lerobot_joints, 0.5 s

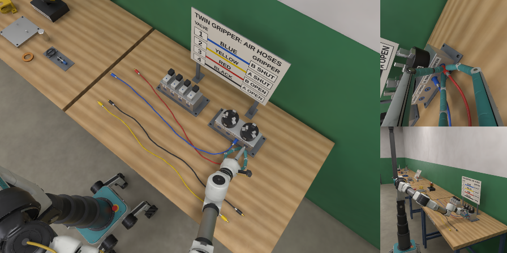R joints 71 69 -108 89 -11 -16 -76, 728 -430 934, 83 7 -55, -55 -5 -83, 9, tips 0 -7 197, 12 6 198, -11 5 198. Torso joints 433. Camera 319 -464 1998, 29 25 -92, 67 -74 1
{"j1.pos": 71.3, "j2.pos": 68.7, "j3.pos": -108.2, "j4.pos": 88.5, "j5.pos": -11.3, "j6.pos": -15.5, "j7.pos": -75.9, "grip.pos": 5, "thumb_x.pos": 0.0, "thumb_y.pos": -6.6, "thumb_z.pos": 196.6, "index_x.pos": 12.0, "index_y.pos": 6.0, "index_z.pos": 198.0, "middle_x.pos": -11.0, "middle_y.pos": 5.4, "middle_z.pos": 198.2, "t1.pos": 433.2}

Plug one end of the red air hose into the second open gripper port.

{"j1.pos": 71.2, "j2.pos": 68.5, "j3.pos": -108.0, "j4.pos": 88.3, "j5.pos": -11.4, "j6.pos": -15.5, "j7.pos": -75.7, "grip.pos": 7, "thumb_x.pos": 0.0, "thumb_y.pos": -8.7, "thumb_z.pos": 196.9, "index_x.pos": 13.1, "index_y.pos": 7.1, "index_z.pos": 198.2, "middle_x.pos": -12.5, "middle_y.pos": 6.6, "middle_z.pos": 198.4, "t1.pos": 433.2}
